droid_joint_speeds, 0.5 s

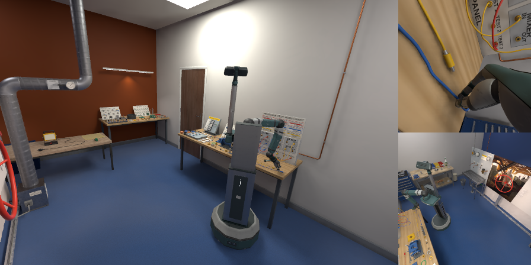R joints 67 82 112 -59 -45, 221 -406 806, -28 -42 -86, 85 -53 -2, 0, tips 14 39 126, 16 54 126, 7 44 68. Torso joints 855. Base. Camera -1689 20 1711, 92 27 -28, 29 -95 5

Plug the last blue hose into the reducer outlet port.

[0.00, 0.04, -0.04, 0.00, 0.00, 1.00, 0.001, 0.002, -0.001, 0.000, 0.000, 0.000, 0.000, 0.000, -0.006, 0.000, 0.000, 0.000, 0.000]
